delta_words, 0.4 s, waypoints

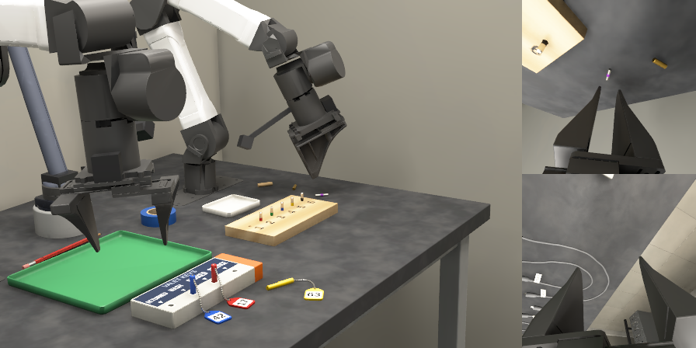R -159 338 938, 7 99 -8, 100 -7 2, 75. L 82 444 1576, 42 91 6, -13 0 99, 22. Camera 495, -1 27 96, 100 3 0

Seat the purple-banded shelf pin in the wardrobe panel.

R right 0 tipaway 0 L right 2 down 2 away 1 tipright 2
